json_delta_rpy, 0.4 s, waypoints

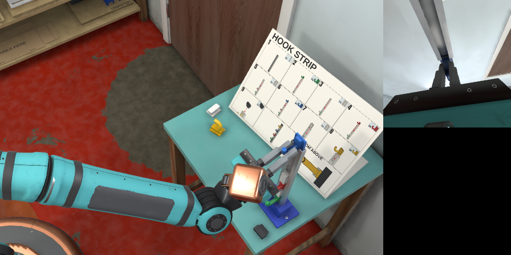R 631 -572 352, 86 -37 36, 39 92 1, 10. Camera 84 -691 1243, 45 31 -84, 57 -82 0

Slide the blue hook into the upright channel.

{"arm": {"position": {"x": 0.9, "y": 0.1, "z": -60.0}, "grip": 0.00}}
